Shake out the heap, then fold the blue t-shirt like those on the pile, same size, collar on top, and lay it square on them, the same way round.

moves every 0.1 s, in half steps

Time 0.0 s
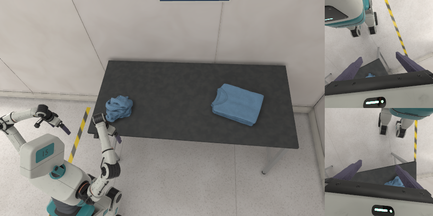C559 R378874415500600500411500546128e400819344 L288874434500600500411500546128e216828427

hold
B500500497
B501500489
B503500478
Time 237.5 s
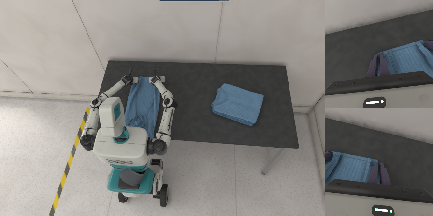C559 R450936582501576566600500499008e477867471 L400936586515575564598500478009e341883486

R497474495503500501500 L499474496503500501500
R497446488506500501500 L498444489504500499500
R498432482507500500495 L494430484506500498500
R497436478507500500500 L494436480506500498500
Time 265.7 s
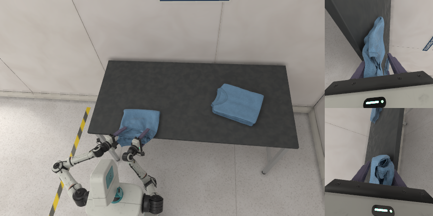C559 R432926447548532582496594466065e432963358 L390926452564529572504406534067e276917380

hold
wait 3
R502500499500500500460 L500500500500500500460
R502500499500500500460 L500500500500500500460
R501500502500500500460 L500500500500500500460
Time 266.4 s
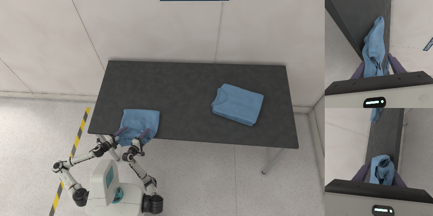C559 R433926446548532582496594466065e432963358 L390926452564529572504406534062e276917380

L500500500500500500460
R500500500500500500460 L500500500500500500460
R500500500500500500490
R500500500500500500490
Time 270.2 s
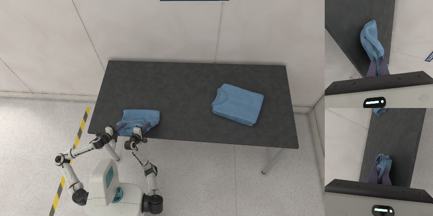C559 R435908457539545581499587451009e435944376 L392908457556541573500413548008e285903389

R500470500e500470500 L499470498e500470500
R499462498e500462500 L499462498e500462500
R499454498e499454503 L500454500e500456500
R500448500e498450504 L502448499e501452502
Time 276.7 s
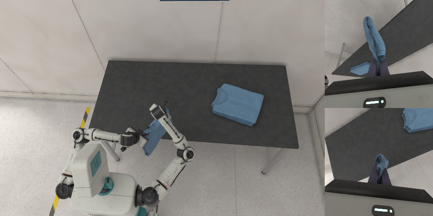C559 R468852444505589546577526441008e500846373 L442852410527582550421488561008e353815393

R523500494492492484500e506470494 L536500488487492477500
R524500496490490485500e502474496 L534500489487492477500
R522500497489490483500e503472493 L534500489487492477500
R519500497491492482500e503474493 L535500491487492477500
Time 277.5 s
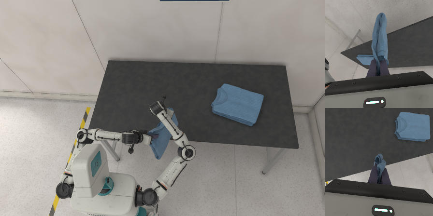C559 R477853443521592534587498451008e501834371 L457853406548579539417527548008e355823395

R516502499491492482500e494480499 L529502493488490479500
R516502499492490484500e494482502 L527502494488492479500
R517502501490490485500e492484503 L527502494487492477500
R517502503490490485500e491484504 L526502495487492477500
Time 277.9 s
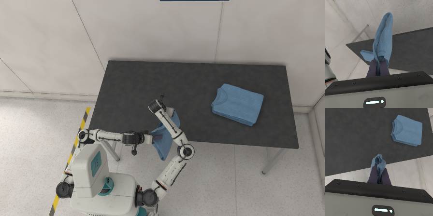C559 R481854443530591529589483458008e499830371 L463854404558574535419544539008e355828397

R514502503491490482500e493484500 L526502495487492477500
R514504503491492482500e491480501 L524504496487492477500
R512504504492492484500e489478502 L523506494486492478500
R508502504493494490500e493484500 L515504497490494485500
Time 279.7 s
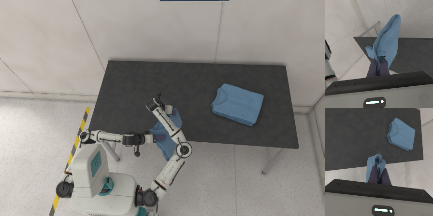C559 R484854444540588525589469466008e497825371 L468855403568566532426562528008e354835399

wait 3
B501500499
B501500494
R500500500 B500500486
B499500477
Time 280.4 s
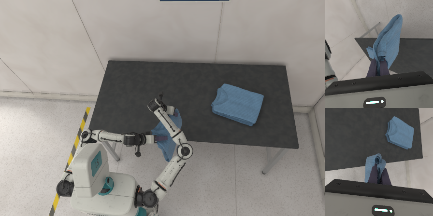C559 R488854441541588523588469464008e498825369 L471855401569566530427562530008e356835400

R502498496 L503498498 B500500469
B500500461
L502500499 B500500454
R502500499 B500500447
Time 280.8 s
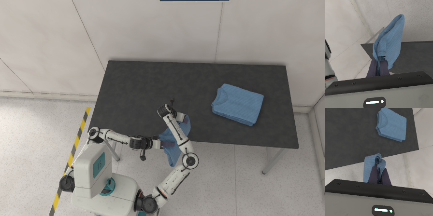C559 R505854427543588518583469453008e505825355 L483855390572566521432562539008e367835403

R502500499500502500500 B500500441
R502500499 B500500436
B500500431
B500500427
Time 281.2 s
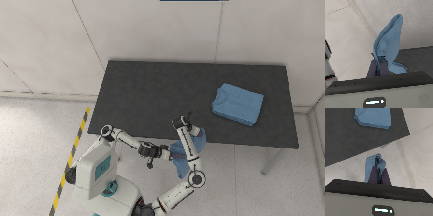C559 R527854400546588509571469437008e512825332 L498855369575566506441562552008e387835405

L501498497 B500500424
B500500422
L499500498502502499500 B500500420
L500500500 B500500420
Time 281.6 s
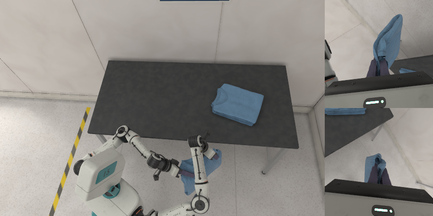C559 R545854364547588497553469421008e514825301 L509855340574566487456561566008e410835403

B500500420
B500500421
B500500423
B500500427
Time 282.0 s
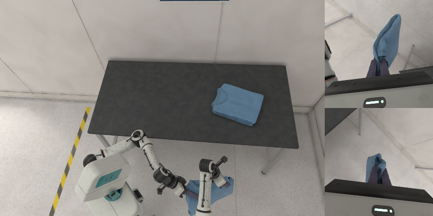C559 R554854324545588486533469411008e509825271 L514855310569566470473561574008e433835394

B500500430
B500500435
B500500440
B500500446
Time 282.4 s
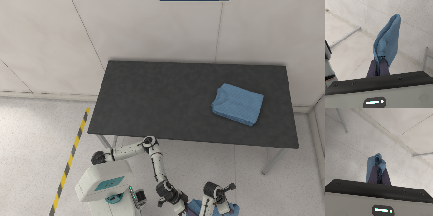C559 R555854292541588477515469406008e499825247 L512855285561566457488561578008e450835384

B500500452
B500500460
R499500503 L499498503 B500500467
B500500475
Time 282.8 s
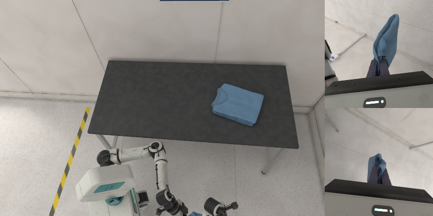C559 R551854272538588473503469405008e490825233 L508854271556566450498561579008e459835375

L499500503 B500500483
R499500503 L499500503500500500500 B500500492
B502500498
R501498502 B509500501
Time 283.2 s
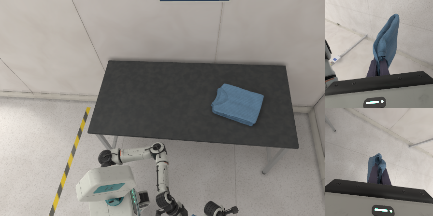C559 R551854269538588472501469405008e488825230 L508854269555566449499561579008e461835373

B517500501
B526500500
B534500500
B542500500
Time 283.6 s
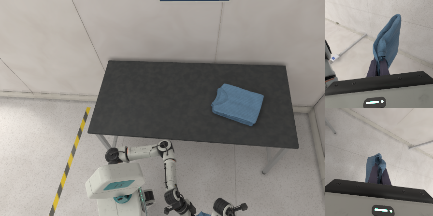C559 R564854273538588472501469405008e499825234 L520854272555566449499561579008e472835376

B548500500
B554500500
B558500500
B562500500
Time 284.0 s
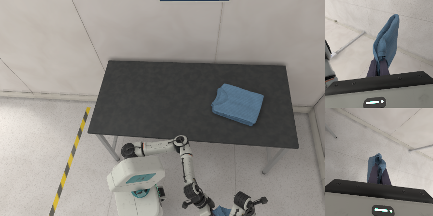C559 R587854280538588472501469405008e522825240 L544855279555566449499561579008e494835383

B565500500
B568500500
B568500500
B568500500
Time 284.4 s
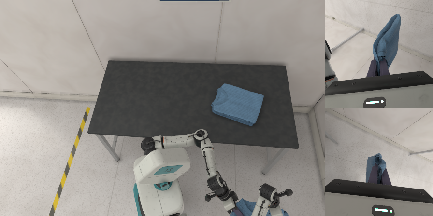C559 R617854288537588472502469405008e550825248 L573855287555566449499561579008e523835391

B566500501
B564500501
B561500500
B556500500
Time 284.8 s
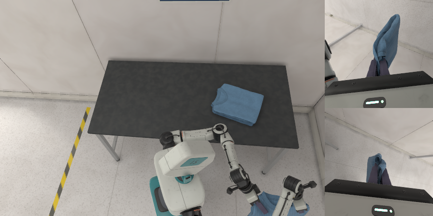C559 R644854296537588472502469405008e578825256 L601855295555566449499561579008e551835399

B550500500
R497498499 B544500500
B538500500
B530500500
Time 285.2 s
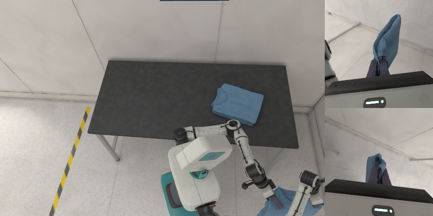C559 R662854301537588472502469405008e598825262 L619855300555566449499561579008e570835404

B522500500
B513500500
B505500501
B502500505
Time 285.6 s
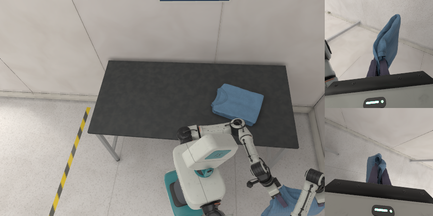C559 R667854303537588472502469405008e604825264 L624855302555566449499561579008e577835406

B504500512
B508500520
R502502503 B511500529
L502500503 B514501537
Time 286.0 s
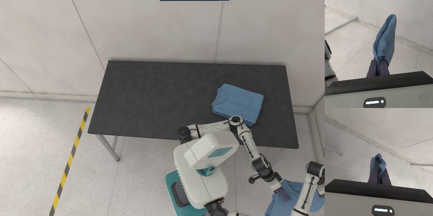C559 R673854316539588475509469405008e611825270 L629855312559566454493561579008e575835411

R499500503 B517501544
B519501551
R501500502 B521501557
B523501563
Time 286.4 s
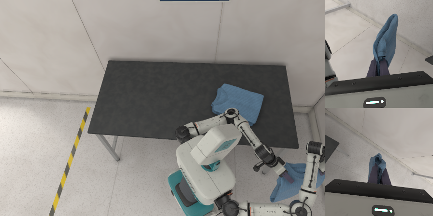C559 R682854347543588481524469408008e629825291 L641855336565566464480561576008e571835425

R499498503 L499500503500498500500 B525501568
R499500503500498500500 B526502572
R499500503 B527502575
B528502578
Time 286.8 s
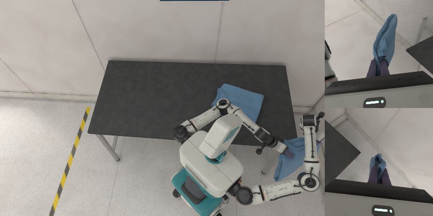C559 R687854392546588492545469416008e647825324 L649855372572566480463561570008e562835441

B529502580
B529502580
R500498500502498499500 B529502579
R500498500 B529502578
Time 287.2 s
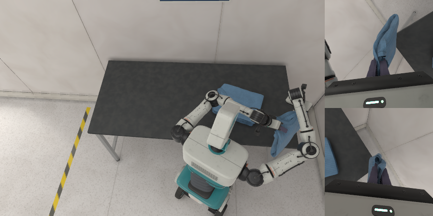C559 R681854440547588504564469430008e659825365 L649855411575566498447561559008e547835457

B528502577
R498500501 B526502574
B525502570
B524502565
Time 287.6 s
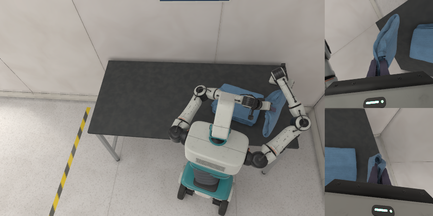C559 R664854482545588515578469446008e660825404 L640855446573566515435561545008e530835469

B522501560
R502500499 B519501554
L501498497 B517501547
R501498497 B515500540
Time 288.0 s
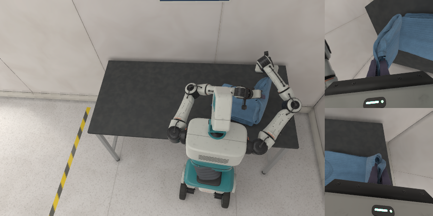C559 R648854509542588522586469459008e655825432 L629854470570566527429561534008e516835474

R501498497500500500500 B512500532
R502500499 L502500499 B509500524
B506500516
R501500497 L502500496 B502500508
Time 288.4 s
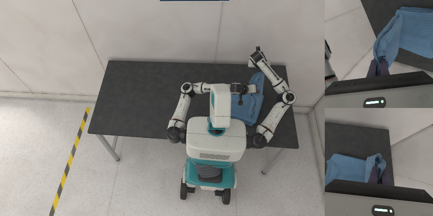C559 R639854519541588524588469465008e651825446 L623855479568566531427561529008e509835476

hold
R502498496
hold
L498500501
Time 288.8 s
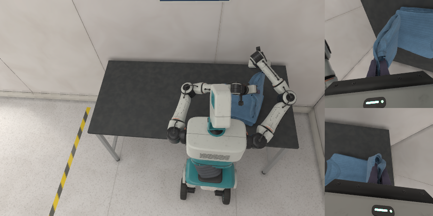C559 R640854518540588524588469465008e652825445 L624855478568566532427561529008e509835476

hold
hold
hold
hold
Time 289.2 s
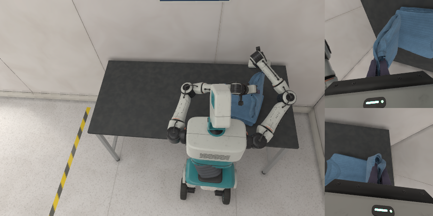C559 R640854518540588524588469465008e652825446 L623855478568566532427561529008e509835476

hold
hold
hold
hold
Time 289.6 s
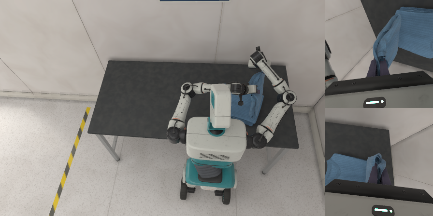C559 R640854518540588524588469465008e652825446 L623855478568566532427561529008e509835476

hold
hold
hold
hold
hold
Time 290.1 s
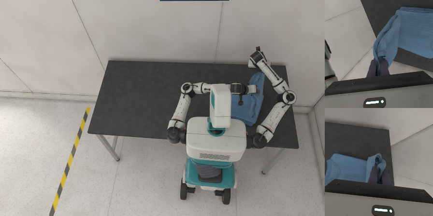C559 R640854518540588524588469465008e652825446 L623855478568566532427561529008e509835476

hold
hold
hold
hold
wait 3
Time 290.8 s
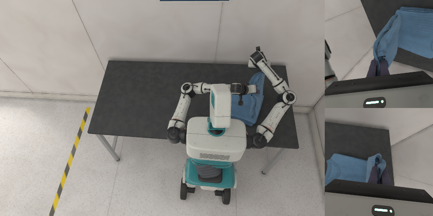C559 R640854518540588524588469465008e652825446 L623855478568566532427561529008e509835476

R522510483499502498500e522496478 L519510485500502500500
R542522470498504497500e537490461 L536522471
R542528470498504497500e533490463 L536528471500502500500
R527528480498502497500e521492474 L524528482499504498500
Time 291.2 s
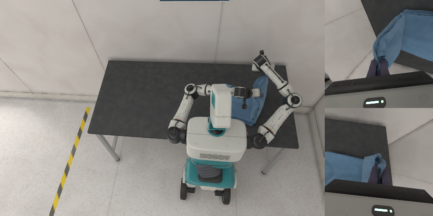C559 R647859513543587522587467463008e657824440 L630859473569566530427561531008e514836474

R511530491498502497500e512494485 L509528492
R501532497e503492493 L502530499
R498534501499500498500e499490496 L498532501499500498500
R497532502 L494534502
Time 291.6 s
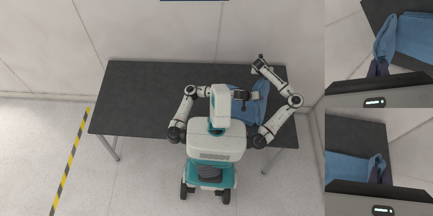C559 R648867512545587521586465462008e659822437 L630866473570566529428562531008e514841475

R486530504498498497500 L486532504498500497500
R479532509 L479530509497500495500
R468530514499500496500 L468532514498500497500
R464530514498500494500 L464530514498500497500
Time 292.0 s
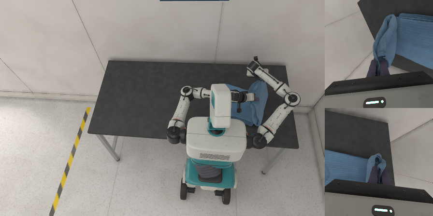C559 R642874515548586520585462463008e656824441 L625873475572564528430565531008e508847477

R464530514 L464530514498500497500
R467530515498500497500 L465532516498498497500
R467530515498500497500 L467532515498498497500
R464532514498498497500 L467532515498500497500e454524507
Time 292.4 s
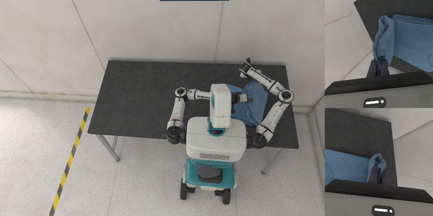C559 R635880518550585519583459464008e650826447 L617881478574562528432567529008e498854479

R465532516499498496500 L467532515497500495500e448524505
R468530514499500496500 L467530515
R479518509 L479518509499500498500
L494506502
